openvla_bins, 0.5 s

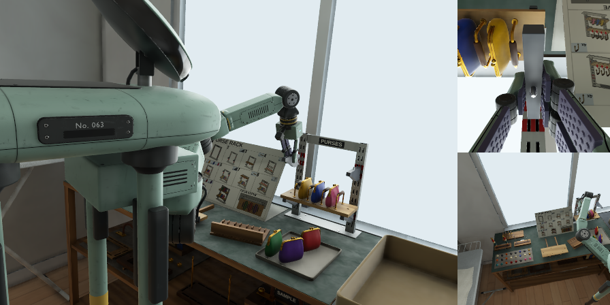R 239 19 1337, 15 87 48, -79 -19 59, 13. Base. Camera 1354, 6 -97 -23

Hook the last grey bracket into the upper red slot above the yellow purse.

130 126 130 128 129 128 0 128 128 128
